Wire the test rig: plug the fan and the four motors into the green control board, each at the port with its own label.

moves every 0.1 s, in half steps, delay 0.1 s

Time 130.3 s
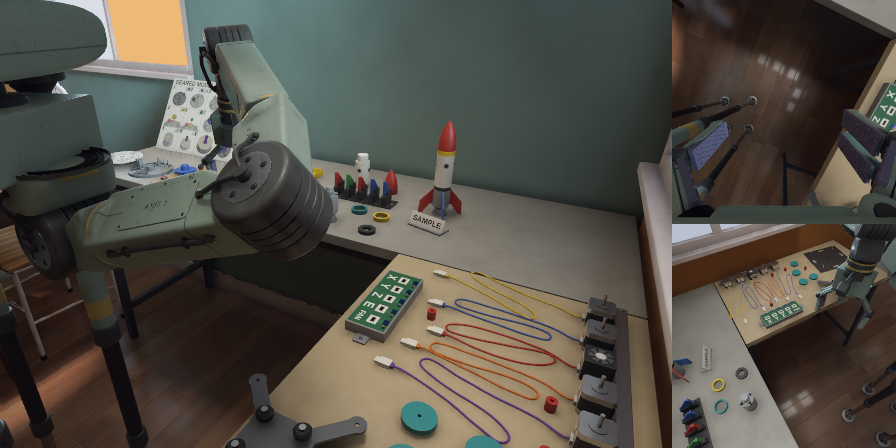C526 R460572443502599516599500487120e484542352

hold
B498503500
B493509500
B487518500
B481526501
B476533501
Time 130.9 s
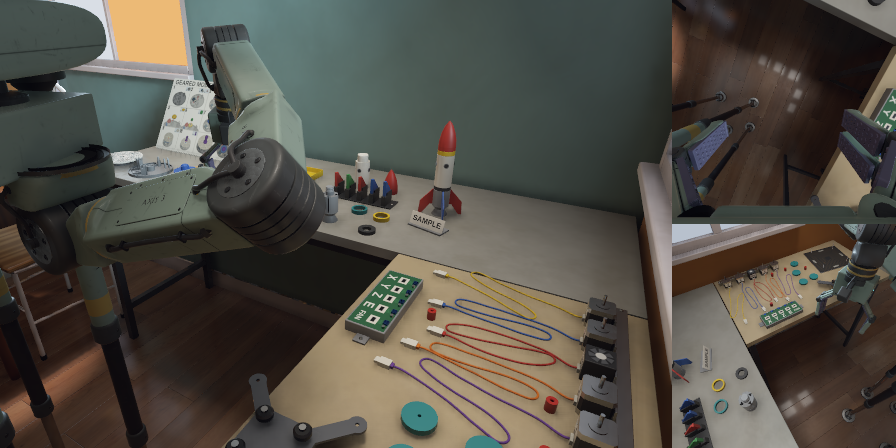C526 R457572448502599516599500487120e482543356

B473537501
B473537500
B474535501
B476532501
B481527501
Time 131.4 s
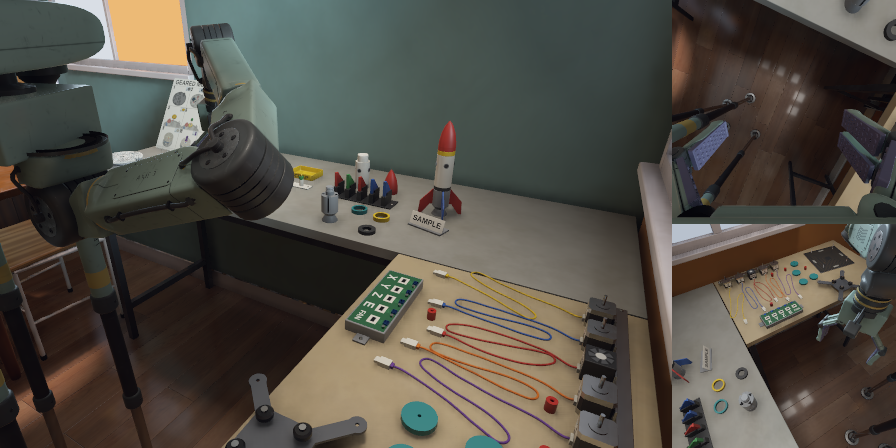C526 R446573469502599516599500487120e472542376

B487519500
B494509500
hold
hold
hold
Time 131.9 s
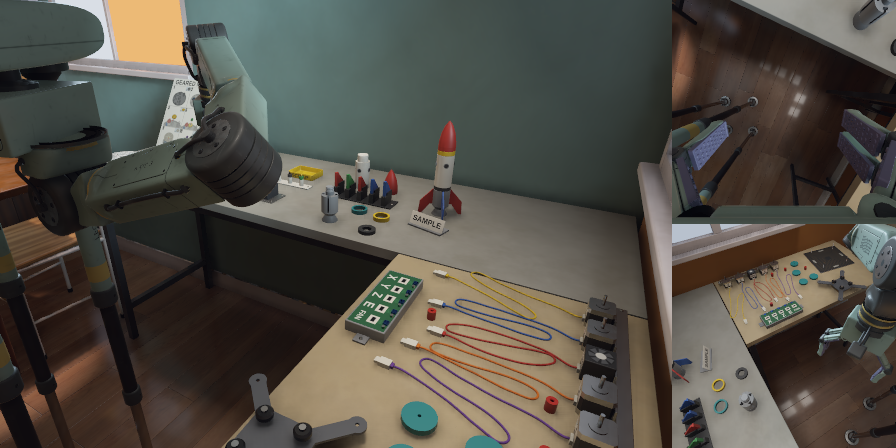C526 R443572477502599516599500487120e468542386

hold
hold
R518500484505506494460
R539500470509514487460
R557502454511520482460
R568504447513524480460
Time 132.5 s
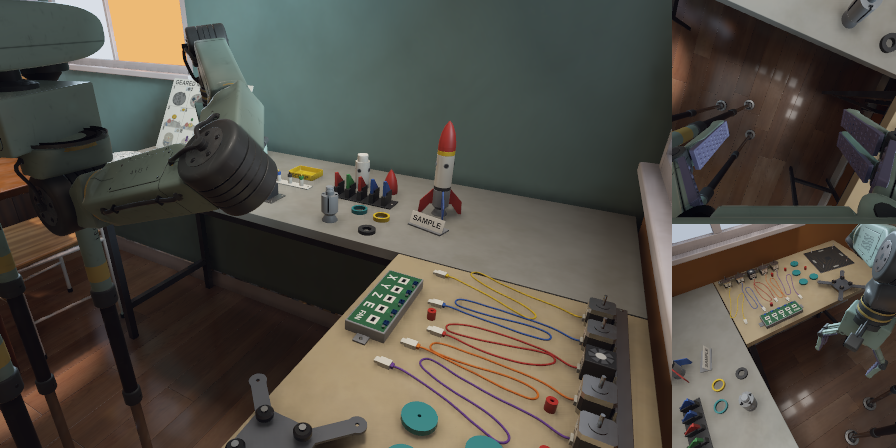C526 R447573473507598519598496483117e465544380

R578504439514528477460e440526409
R580504439514530477460e427516409
R580506439514530477460e428524419
R580510439513530480460e438538433
R583512436513532481460e447548447
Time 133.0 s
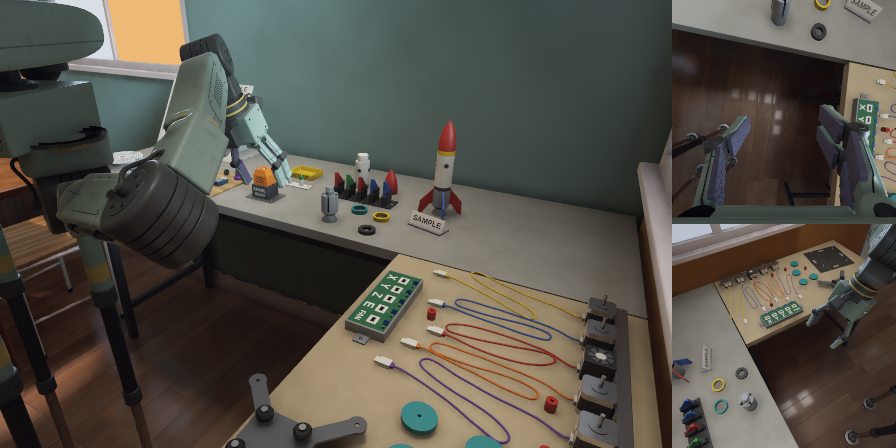C526 R466574458531591526589482458074e450551358

R584512438511534482460
R584512438512534484468
R584514438512534486500
R586518437512536490500
R587520441510538493500
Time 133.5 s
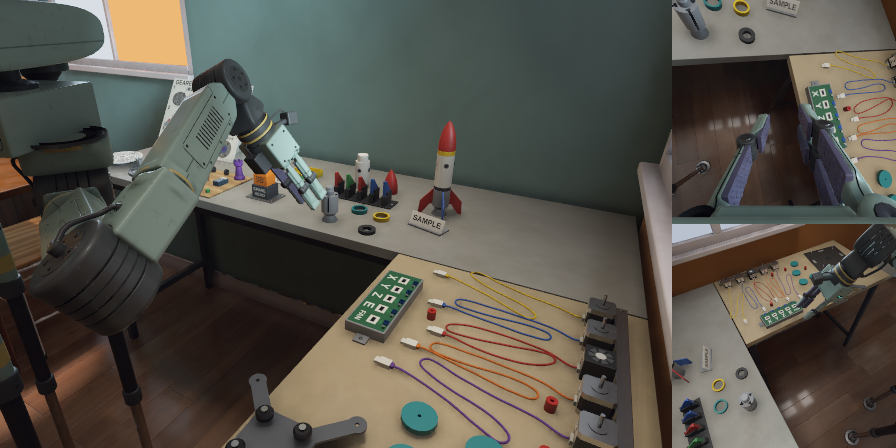C526 R488577441552582524569476431029e437563346

R585522441511538495500
R583524442510538497500
R582524445509538502500
R580526447510538505500e517512509
R575528451509538508500e525512513
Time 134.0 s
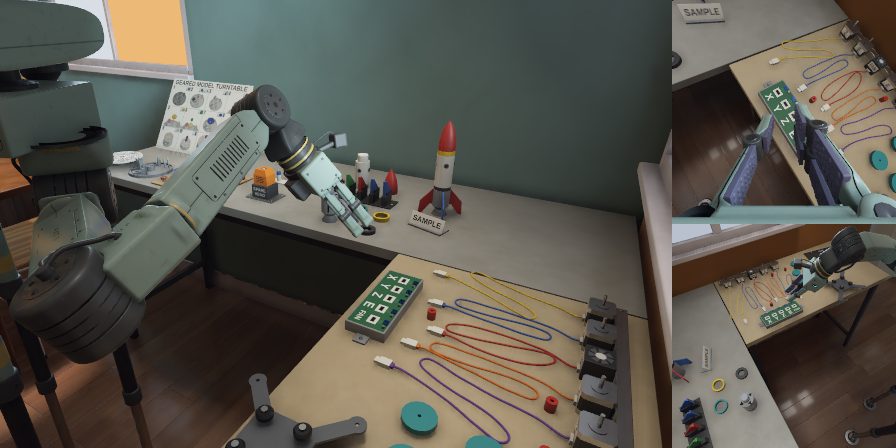C526 R510583426560579512541482411024e434569344

R570528454510538512500
R565528460508536514500
R560528463509534516500
R555530467508534519500
R550528471508532521500
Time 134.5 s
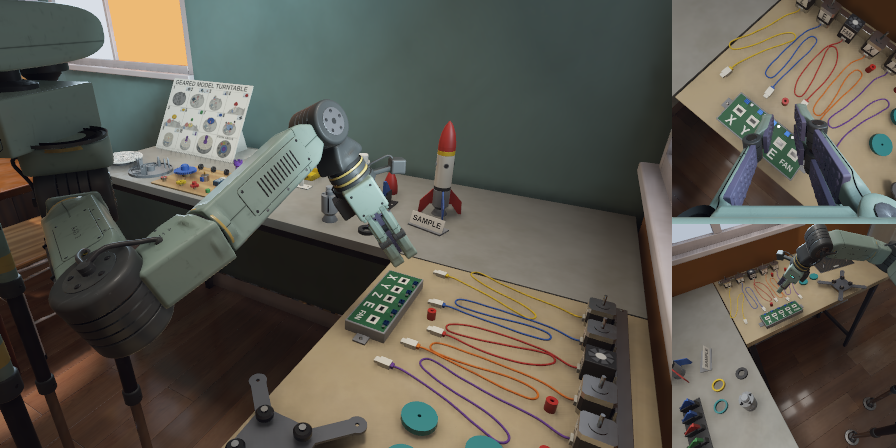C526 R528590414553585500511493401024e441570349

R545528474509530522500
R539528476509530524500
R534528480509528524500
R530526483509528524500
R526526484507526525500
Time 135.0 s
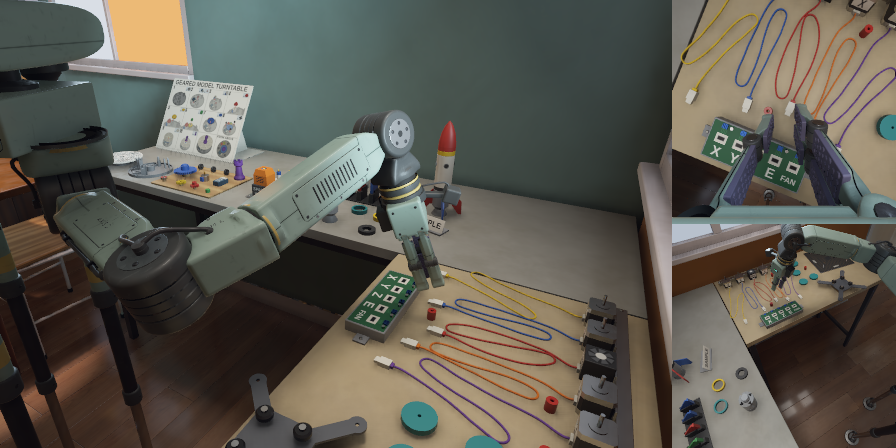C526 R540598406533594496484501401024e451569357

R525526486508526527500
R521526487510526526500
R516526491510526526500e530482537
R514526492510526526500e531482541
R513524494508524527500e530490545
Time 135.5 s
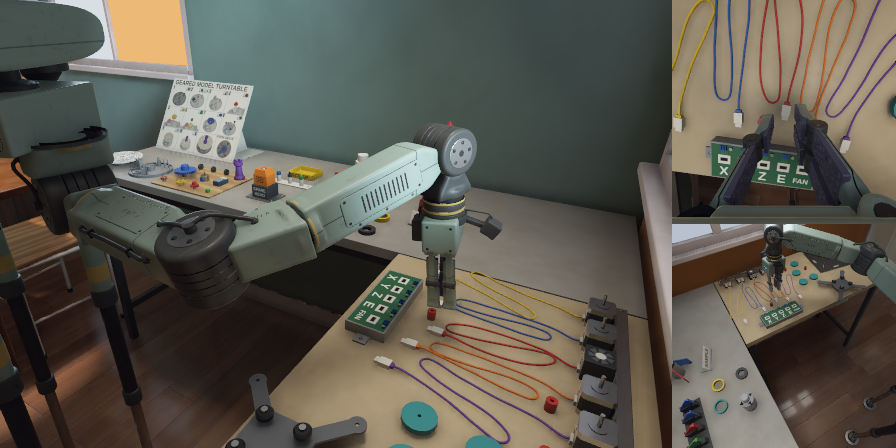C526 R545605403508600499460503408024e461567367

R507526496506518521500e525504536
R505522496503510512500
R501516498
R502506499500502500500
hold
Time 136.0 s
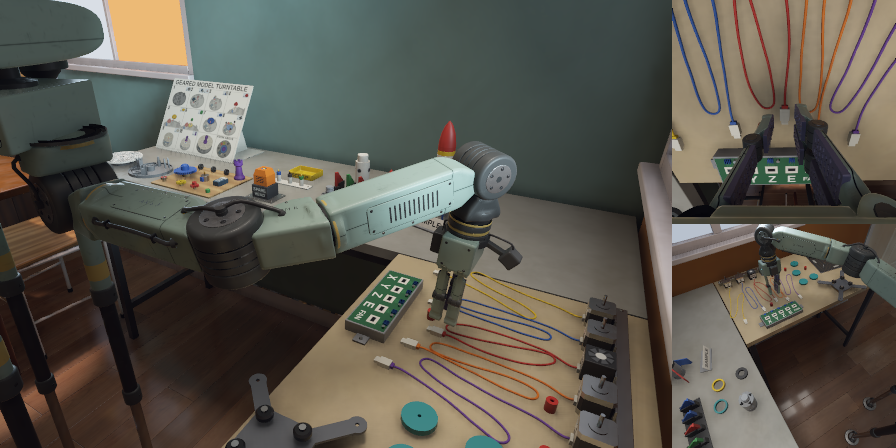C526 R547611402492600505448500415024e467566375

hold
hold
hold
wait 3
R501516498
R501534498
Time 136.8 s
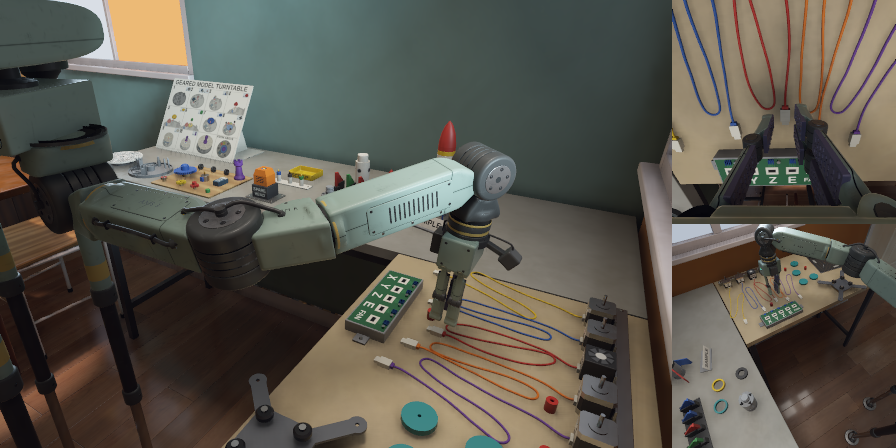C526 R548611402493600504447500415024e467566375

R501544498
R501540498500498500500
R499528498
R500516500
hold
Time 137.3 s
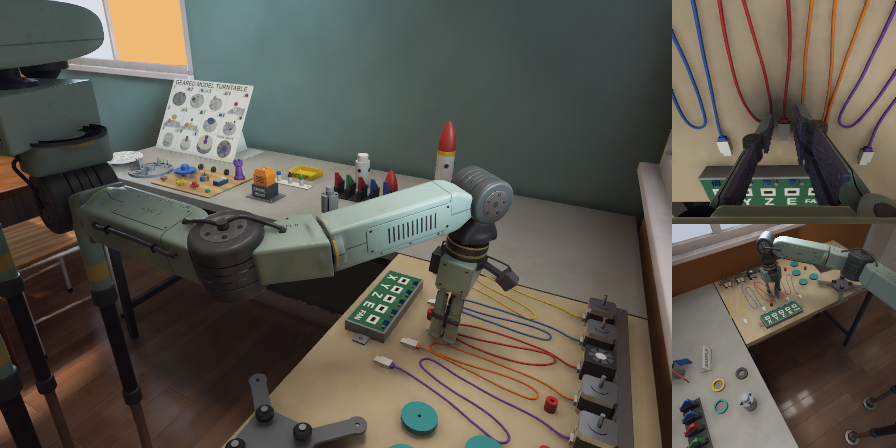C526 R548620401493600504448500414024e466571374

hold
R500504500500500500476
hold
hold
hold
hold
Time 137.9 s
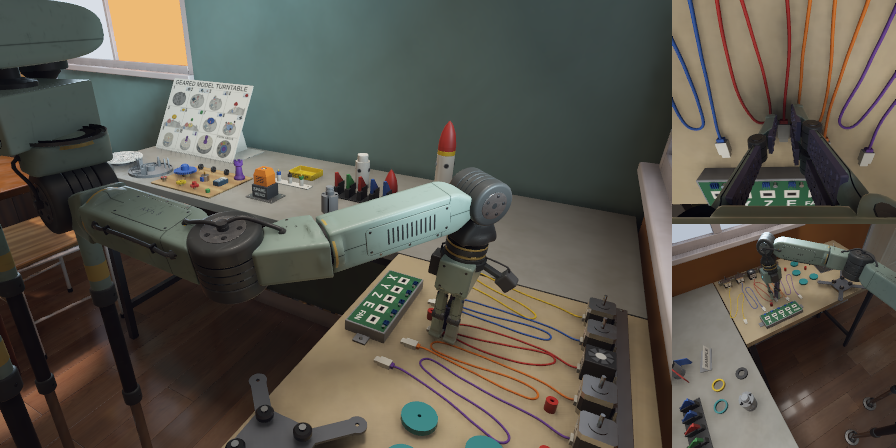C526 R548620401493600504448500414015e466571374

hold
hold
hold
R498484501498500494500
R496468501492500488500
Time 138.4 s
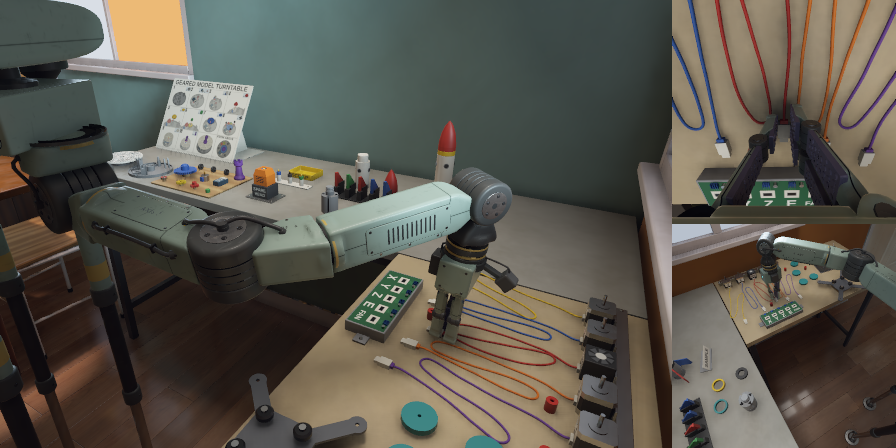C526 R548620401493600504448500414014e466571374

R492458500487500479500
R487460504484500474500
R482464503483500470500
R478466504483498470500
R475470505482498468500
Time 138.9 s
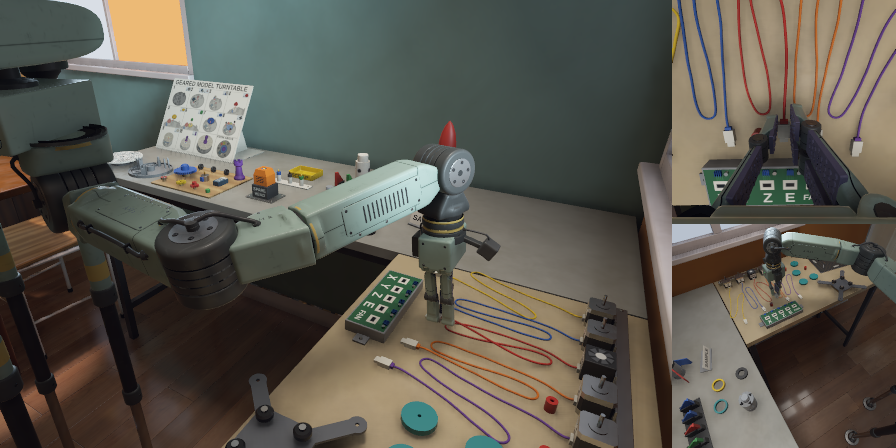C526 R545611402513599492448500414014e459567365

R473474506480500468500
R472478504481500470500
R470478505483500470500
R468482505482500468500
R467486508480500468500
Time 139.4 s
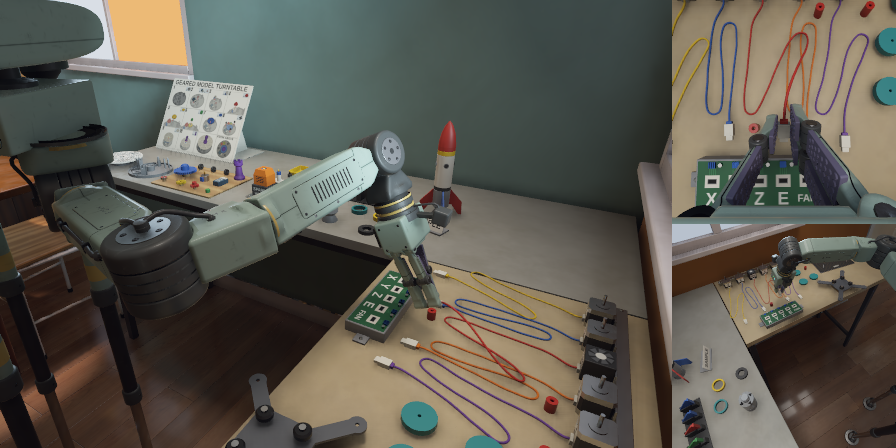C526 R538604403540588476449500414014e449563355

R465490508481500470500
R464492506483500470500
R466496506483498470500
R466498506480498468500
R466500506480500468500
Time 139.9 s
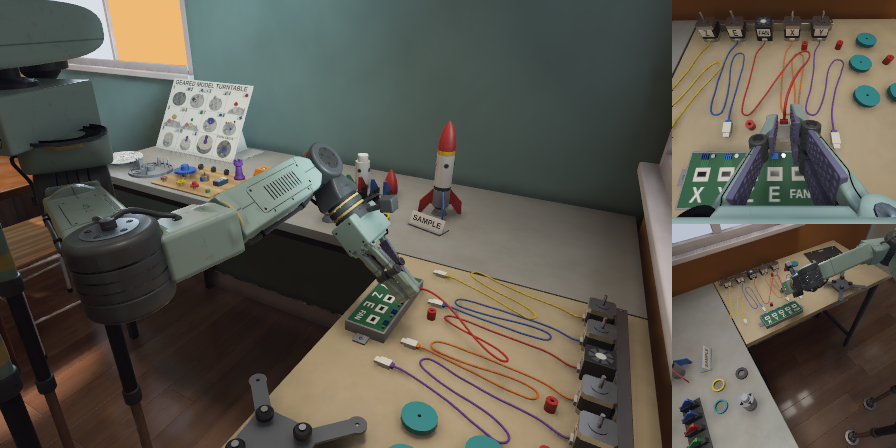C526 R529602405564568463449500414014e443561350

R464504506482500468500e499484504
R466508506483500470500e508468514
R469510507480500468500e522458525
R471512507480500468500e534456536
R473516508483500470500e544452550
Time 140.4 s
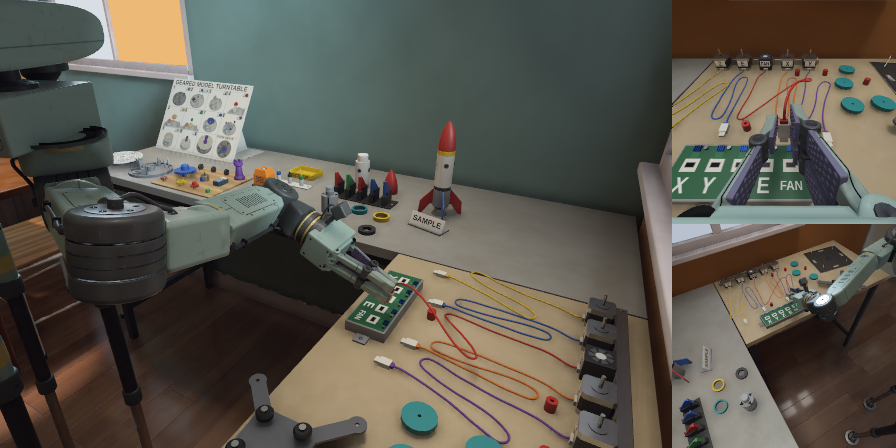C526 R520603406580538454450500413014e443555352

R475522507483500470500e567420591
R477522507483500470500e581408624
R484520503487502479500e565442606
R489524499495502491500e540486563
R495518497e519502530
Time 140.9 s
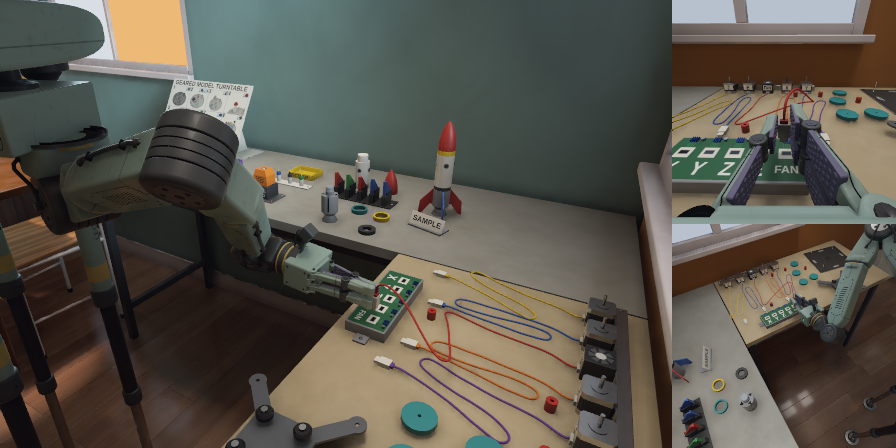C526 R514607408587510452452500413014e459538374

R498506501500502500500e507502510
hold
hold
R502506499
R501510498498498501500e504502507
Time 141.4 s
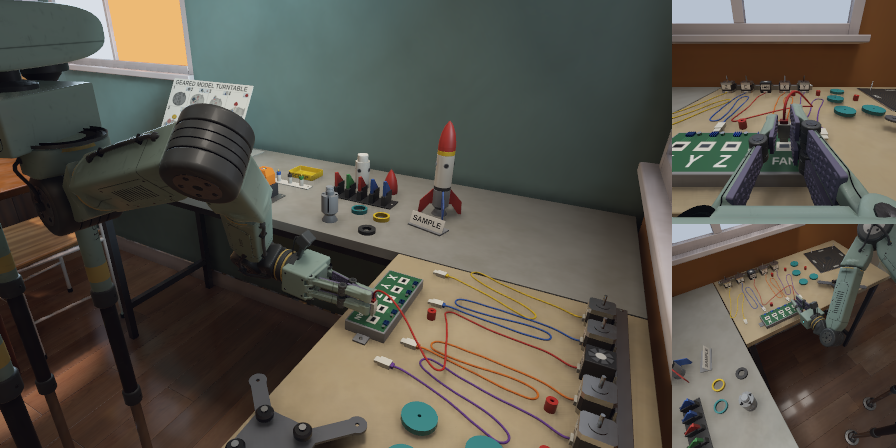C526 R513610408586507450450500413014e462538378

R502510499e505500509
R500508500e504500507
R500508500e506504507
R500510500e506504507
R502512499e507506508
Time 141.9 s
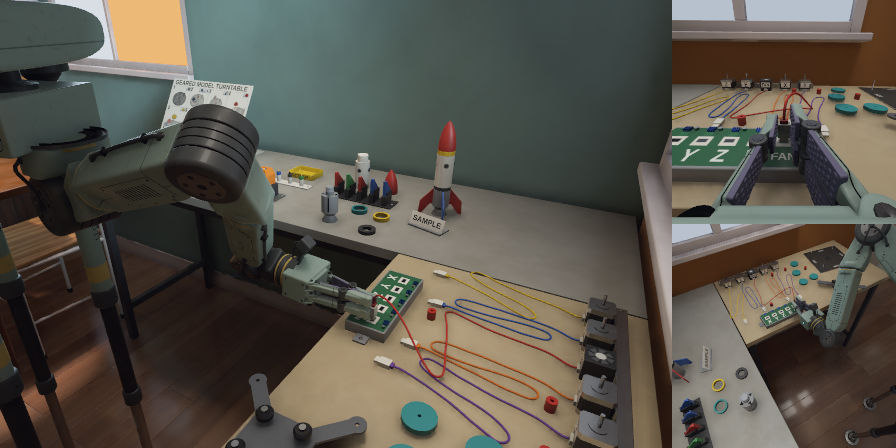C526 R513612408587507451451500413014e463539380

R502514499e506506507
R502518499e506506507
R502522499e506508507
R502524499e506508505
R502526499e505508503
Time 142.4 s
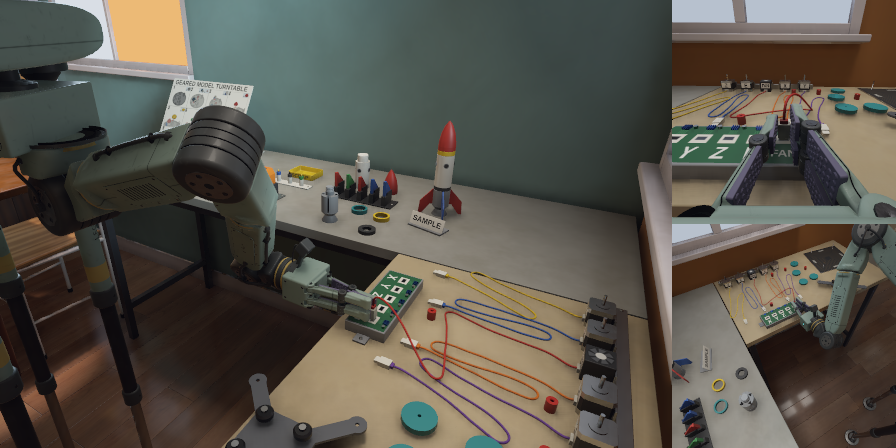C526 R513613408587504451451500413014e465540382

hold
hold
R502508499
R502498499
hold
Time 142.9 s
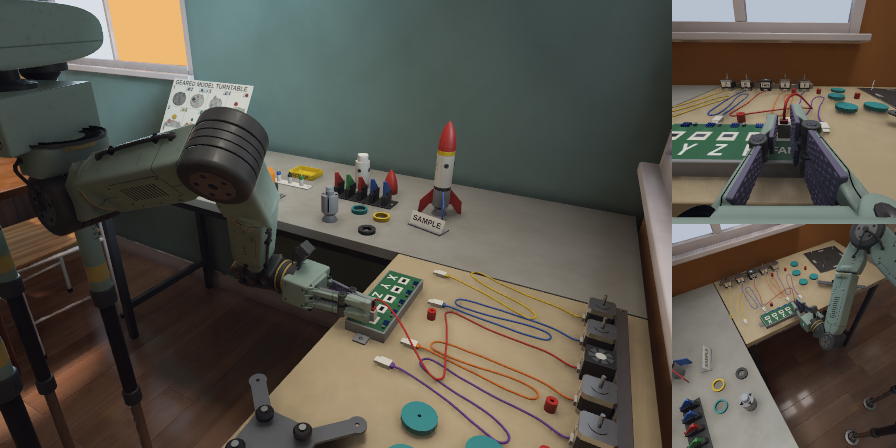C526 R513614408587504451451499413014e465540383

R500498500
hold
hold
R500498500500500500510
hold
R493490504504500505500e487492483
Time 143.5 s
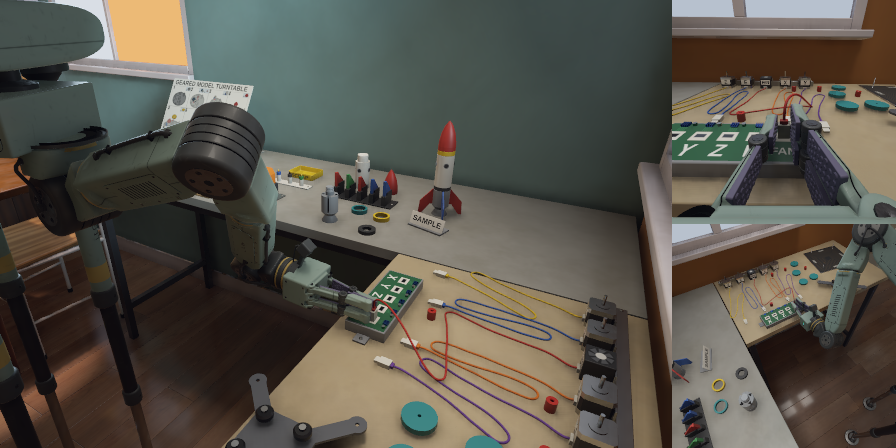C526 R513614408587507451451499413017e464539382

R488482508508500512500e472486462
R488474508513500523500e449480440
R496470507515500531500e434480424
R502466506518498532500e424490420
R506464507518498532500e429506423
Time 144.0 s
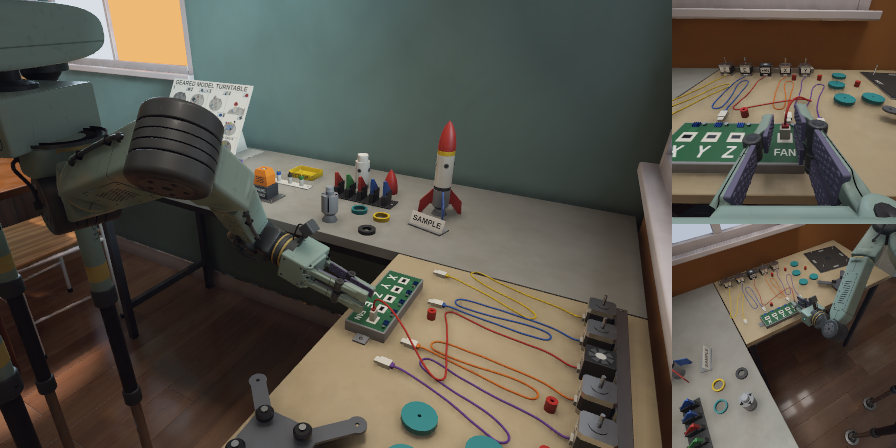C526 R511608409583528452450499413024e455535371

R512464507518498534500e439522435
R519464509518500532500e458540444
R526464509520500534500e471542459
R529468508520498532500e484522480
R534470511518498532500
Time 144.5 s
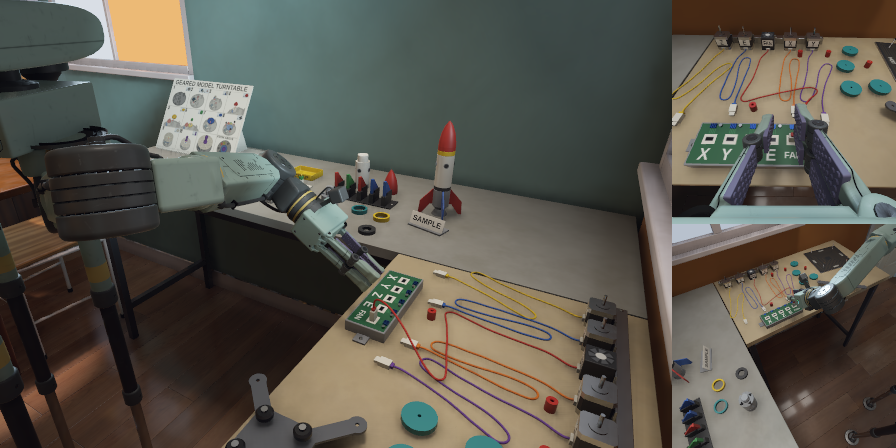C526 R516599411570560460451499413024e441541354

R539474511518500532500
R544478514518500534500
R546482514520498534500
R550488514520498532500
R553492516518500532500
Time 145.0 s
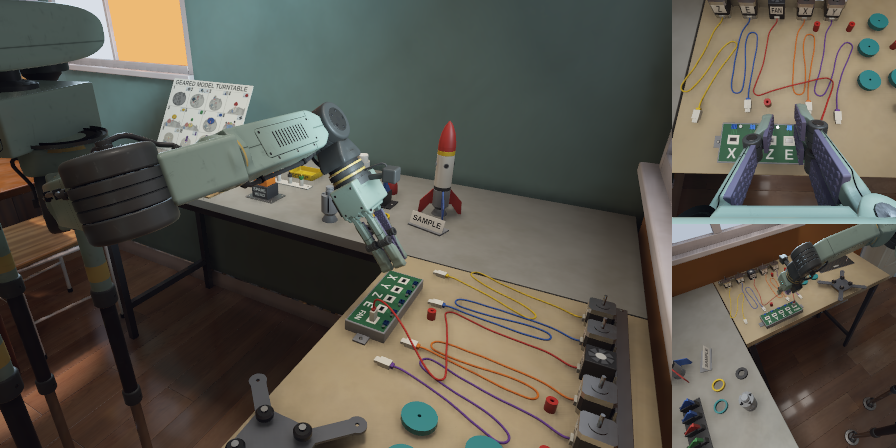C526 R527593415547584474452500412024e444542357

R555500517518500532500
R555506515518500532500
R554516513518500532500e553516553
R554520513518500532500e553518559
R552528514518500532500
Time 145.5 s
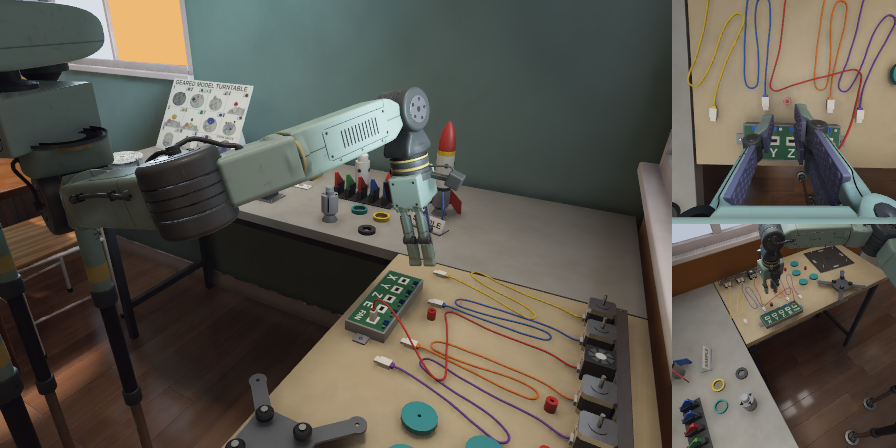C526 R541594419519597489452499412024e458546368

R548538513518500532500
R540554509517500528500
R533562507513500523500
R522560504508500512500
R511548503
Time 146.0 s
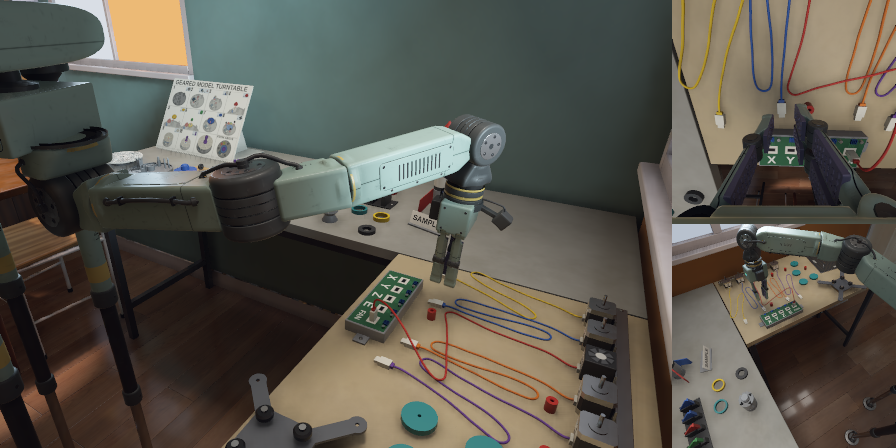C526 R552607422492600504453500412024e472556386

R504528499
hold
hold
hold
R502514499500500500500
R502530499500498500500
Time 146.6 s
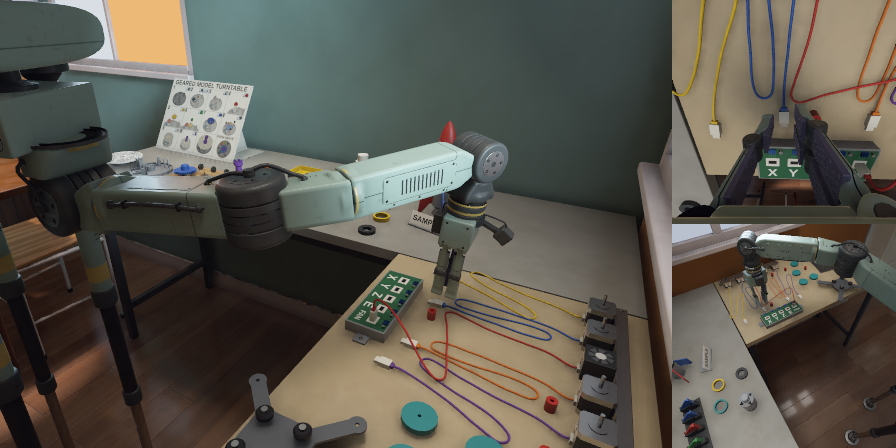C526 R552612422493600504453500412024e473560388

R502538499
R500536500498496501500
R500526500
R501514502
R500504500
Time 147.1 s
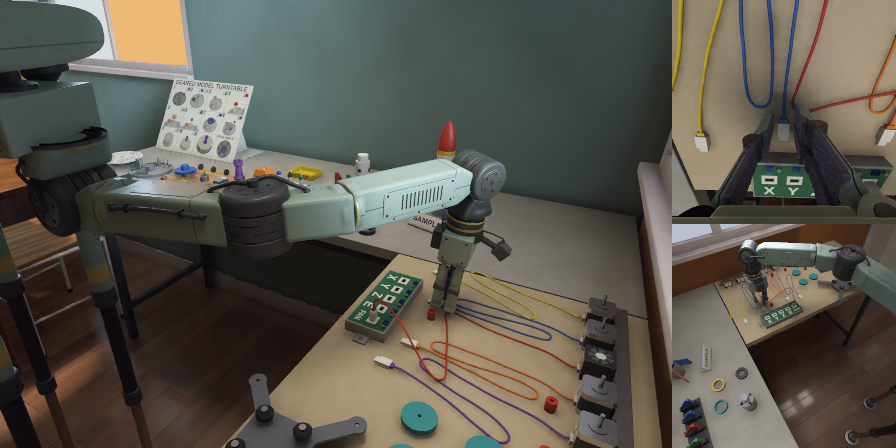C526 R553620422492600504455500411024e473563388

hold
R500502500500500500476
hold
hold
hold
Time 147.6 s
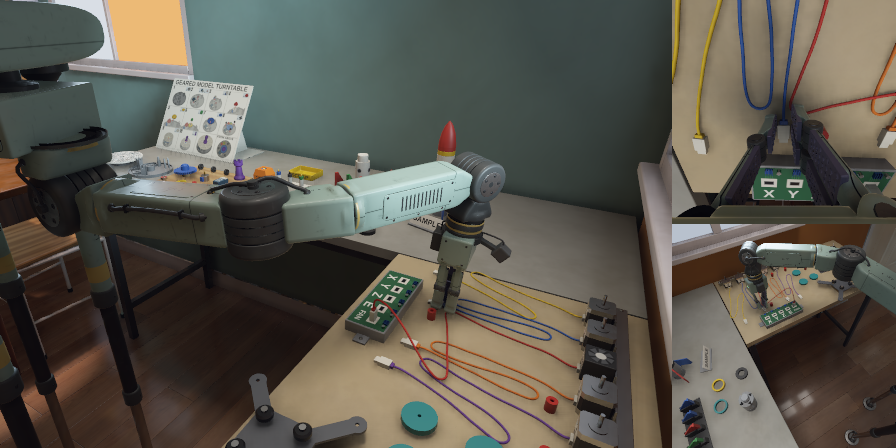C526 R553620422492600503455500411015e473564388

hold
hold
hold
hold
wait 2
R498486501498500494500
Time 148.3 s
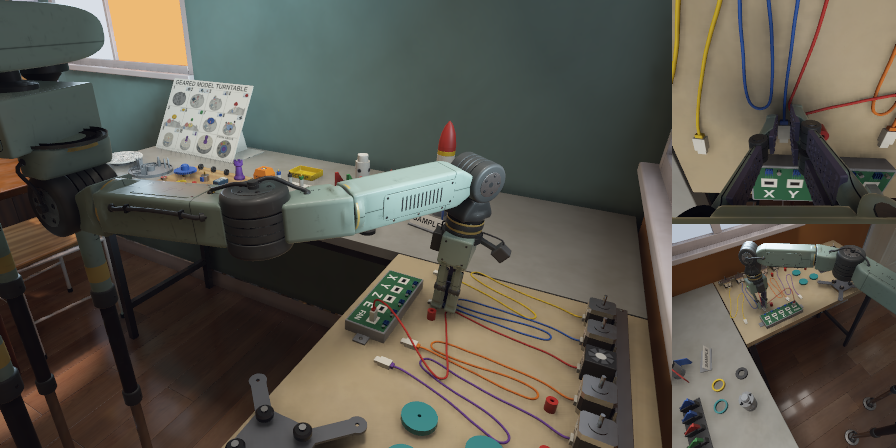C526 R553620422492600503455500411014e473564388

R496468499494500487500
R491456497487502479500
R486460496486502473500
R480464497483502470500
R478466496483500470500
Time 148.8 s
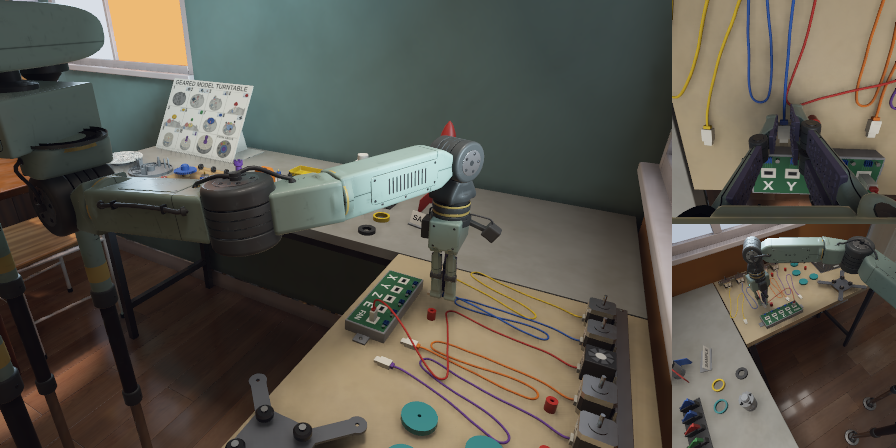C526 R551613422507600496454499411014e468558380

R475470495483500470500
R473472493484500467500
R471476494485502469500
R469480495483502470500
R469484493483502470500
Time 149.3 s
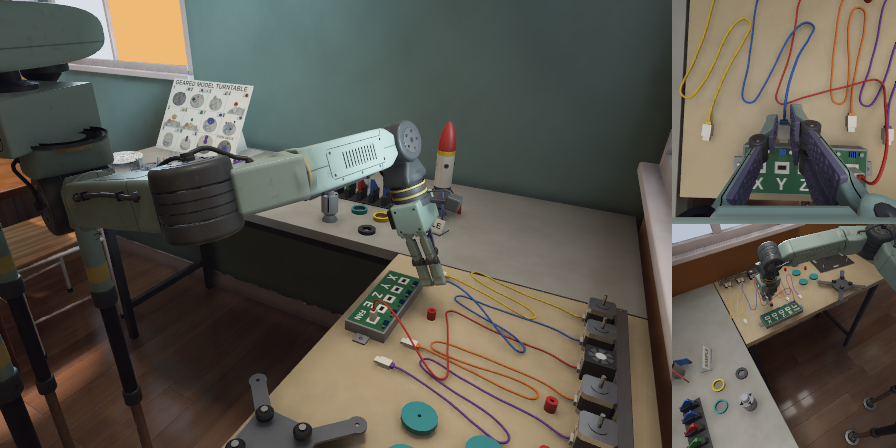C526 R544605420535592480453499412014e459548369

R469486493483500470500
R466488491482500468500
R464492492482502468500e481484487
R465496494483502470500e490502488
R467498493483502470500e496506493
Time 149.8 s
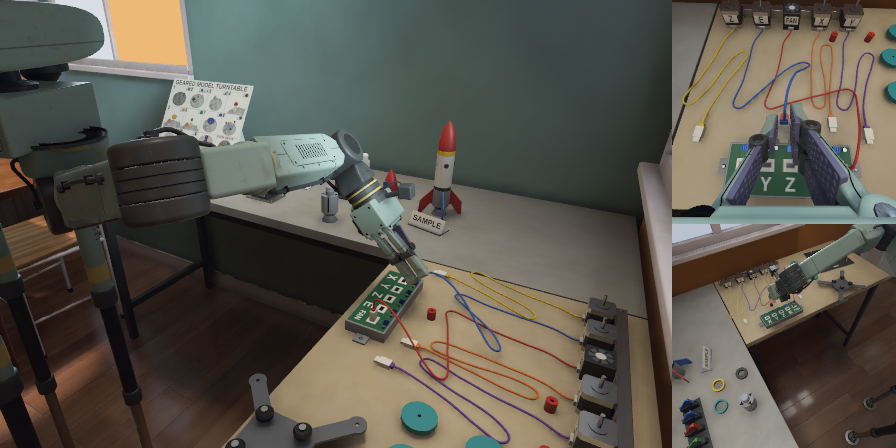C526 R535602418560573466452499412014e451541363

R467500493482502468500
R467502493482502468500
R467506495483500470500
R469510495482500468500
R470512496482502468500
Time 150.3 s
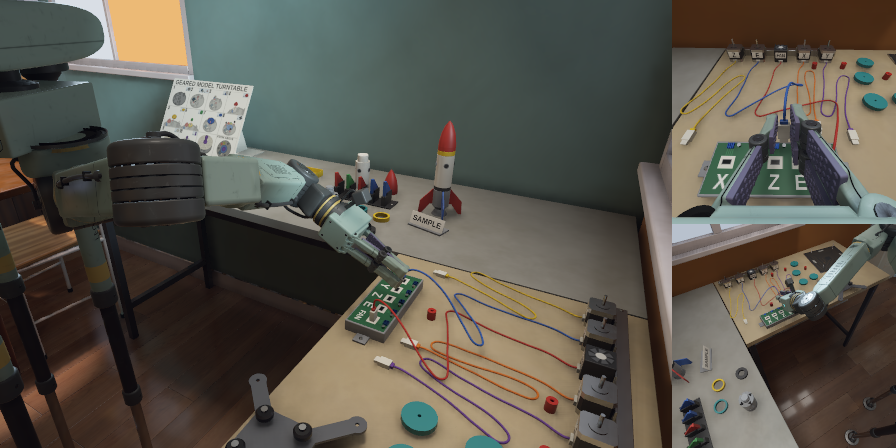C526 R526602417577547456451499413014e451542363

R472516498482502468500
R475520499482502468500e543510548
R477522499483502470500e547500561
R483524499487502479500e539500555
R489526497495502489500e526510532
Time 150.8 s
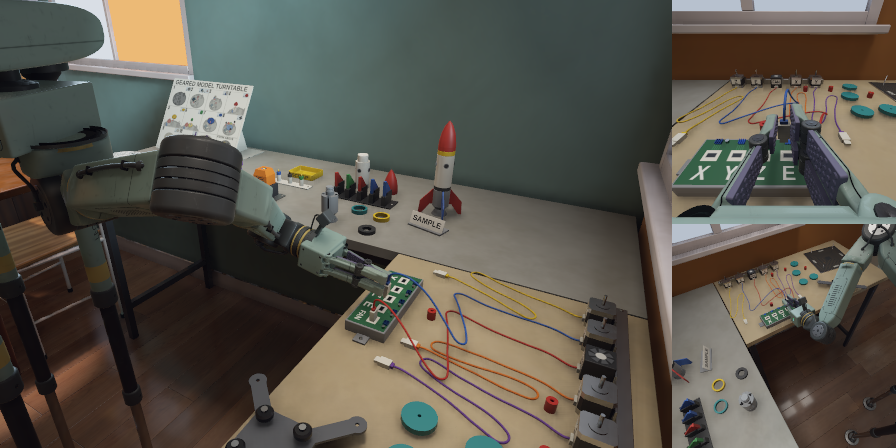C526 R520606416585518451450500413014e461544373

R495520497
hold
hold
hold
R499504498498500499500e503498512
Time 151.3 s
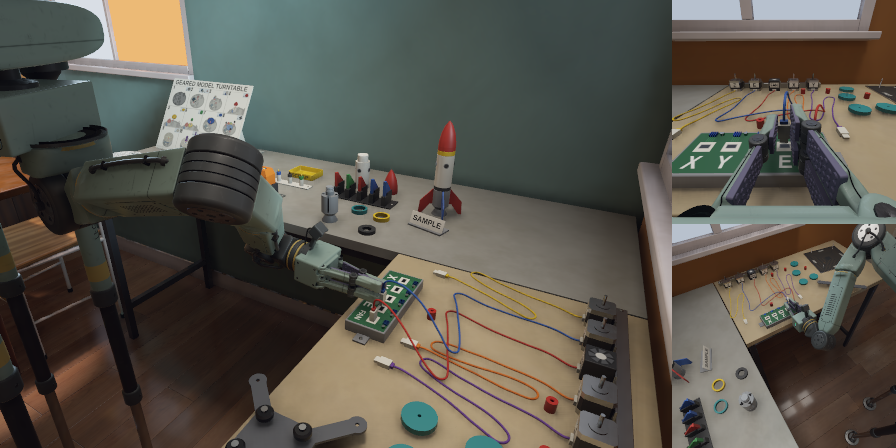C526 R518610416586510450449501414014e464546377

R498508499497500497500e508500514
R498510501e508502514
R500508500
R500508500
R500510500
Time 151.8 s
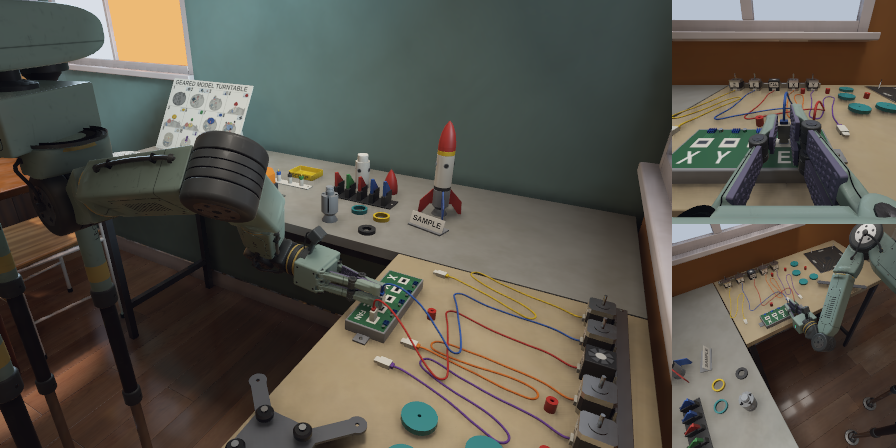C526 R517612416586508450450500414014e466546379

R499512502e507504508
R499514502e507502510
R501518502e505504511
R500522500e504506505
R500524500e503508503
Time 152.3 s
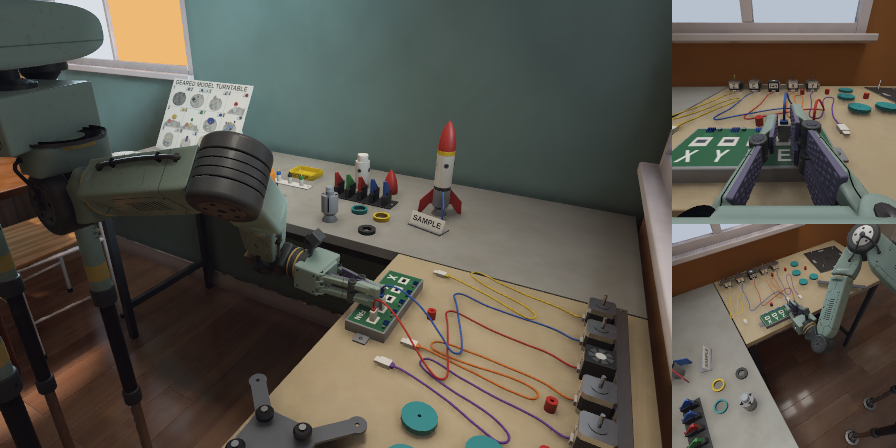C526 R517613416586505449449500414014e467547382

R501526502e505508503
hold
hold
R500508500
R500498500
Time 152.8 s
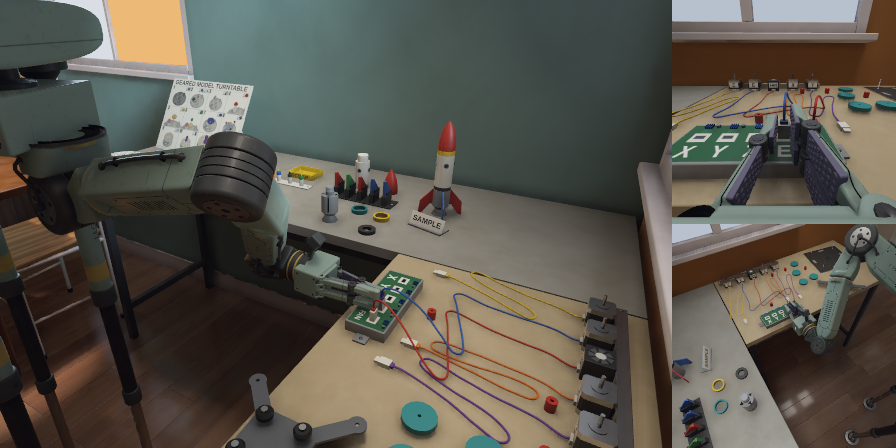C526 R517614416586505449449500414014e468548383

hold
R499498502
hold
hold
R501498502500500500510
R499498502501500502500
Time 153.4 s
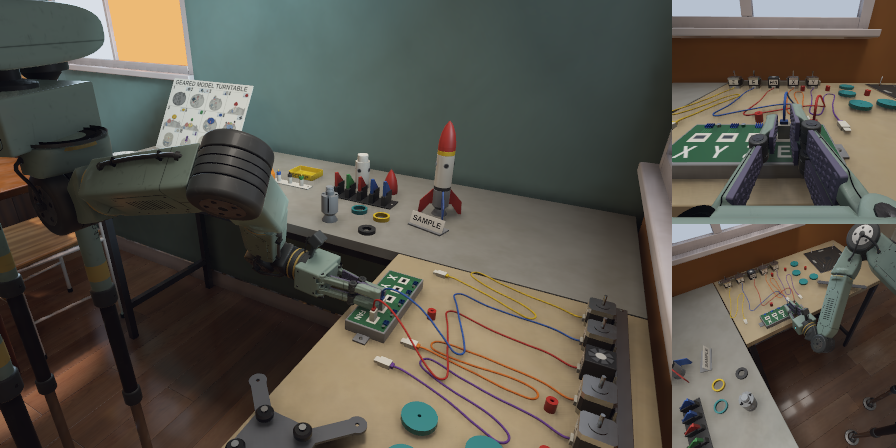C526 R518614415586508449449500414014e467546382

R493490504504500507500
R487482506508500512500
R488474503513500521500
R492470502517500528500
R498466499518500532500
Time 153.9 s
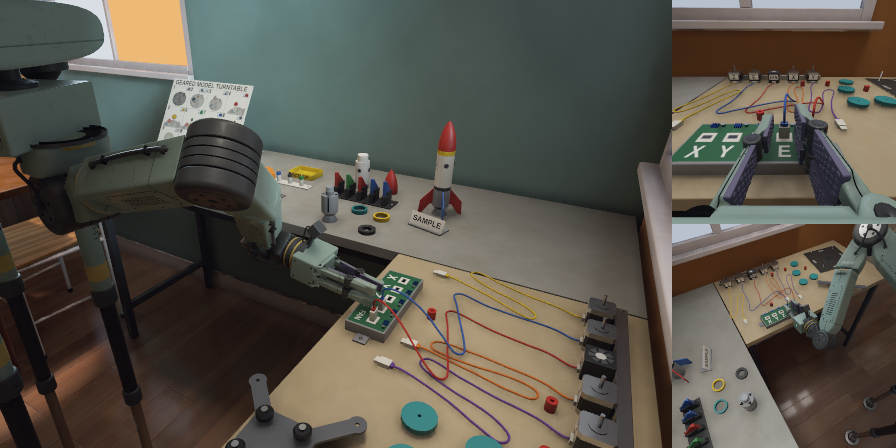C526 R516611417585518450449500414024e463541378

R501466496520500534500e432474433
R506466492520500534500e434514419
R511464486520498534500e438538418
R513464481518498532500e449540434
R517468478518500532500e459524454
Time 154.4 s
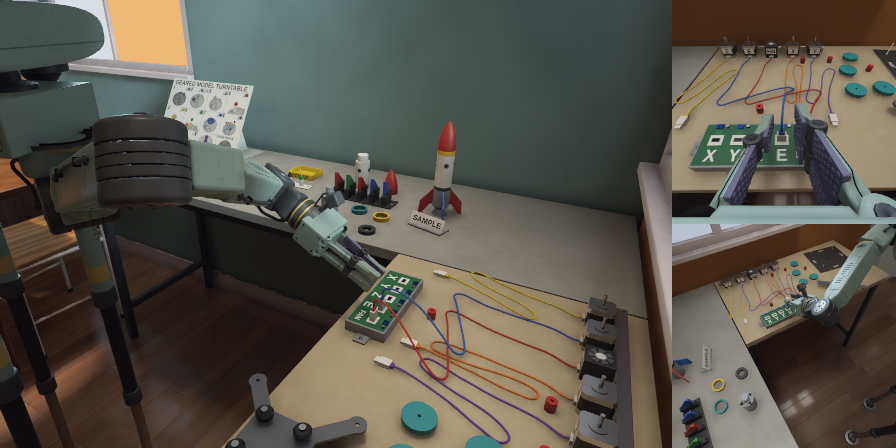C526 R516602415574551456449500414024e447538361

R520472477518500532500
R524474474520498532500
R525478472520498534500
R528482469520500534500
R530488466520500532500
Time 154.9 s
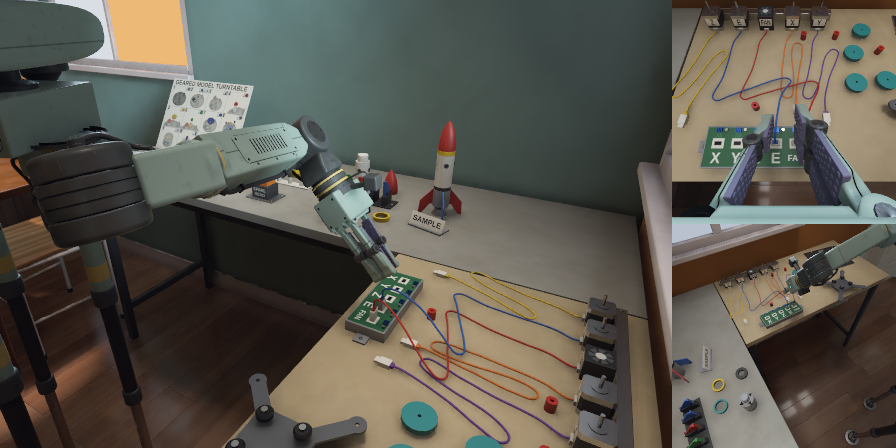C526 R521594409554578468450500413024e439541353

R529496464518500532500
R533502463518500534500
R533510465518498534500
R531518464518498532500
R531524464518500532500e533516521
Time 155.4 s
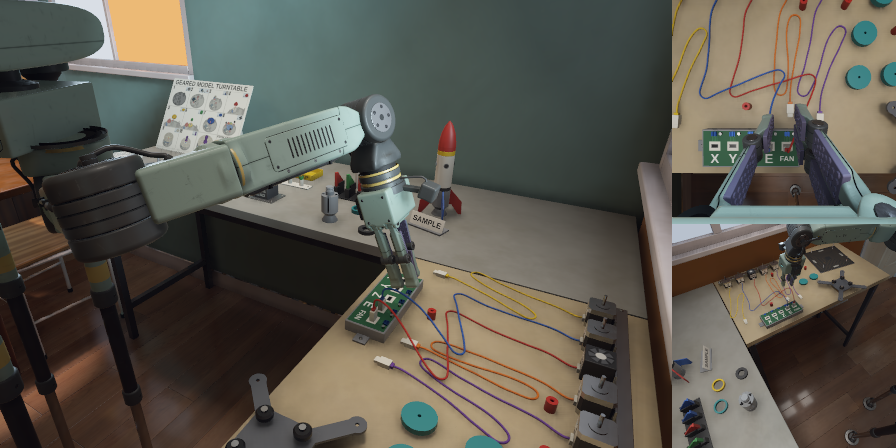C526 R530593400527595484450500413024e442546354

R530532466520500532500
R528542469518500532500
R523556472515500529500
R520566475513500523500
R512562484508500512500
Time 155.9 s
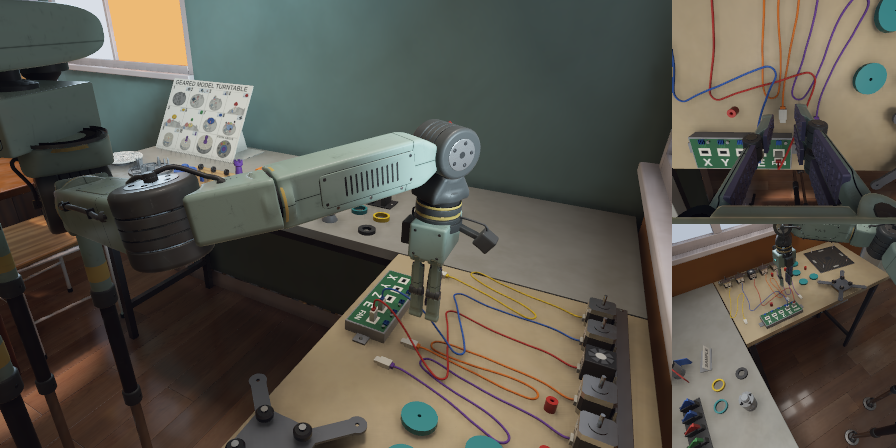C526 R536601392501600500451500413024e453553361

R506554492
R502544499
R497536503
R490524509
R486510517
